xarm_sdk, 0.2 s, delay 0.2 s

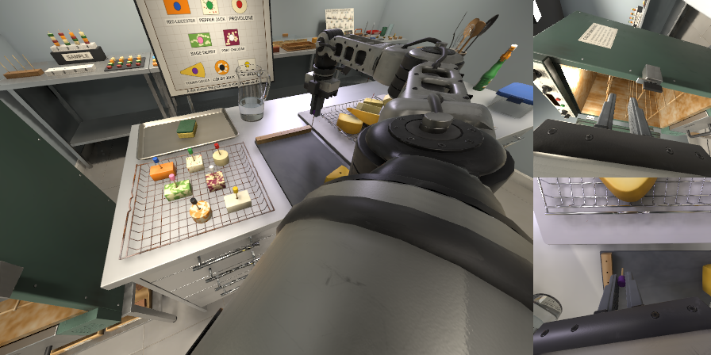R 314 -675 118, 0 -1 -100, -95 32 0, 13. L 398 215 140, 100 0 0, 0 0 -100, 22. Base. Head -54 48. Camera 87 -64 444, 40 -54 -74, -80 -59 0
right.set_servo_cartesian([314.4, -675.2, 118.4, -179.7, -0.5, -109.0])
right.set_gripper_position(98)
left.set_servo_cartesian([398.1, 215.0, 140.1, -90.0, -0.1, -90.2])
left.set_gripper_position(170)
base.move(0.0, 0.0, 0.0)
head.move(-53.5, 47.7)

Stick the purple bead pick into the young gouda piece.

right.set_servo_cartesian([241.4, -609.5, 119.6, -180.0, -0.2, -78.4])
right.set_gripper_position(69)
left.set_servo_cartesian([397.9, 215.1, 140.2, -90.0, -0.1, -90.2])
base.move(-0.1, 0.0, 0.0)
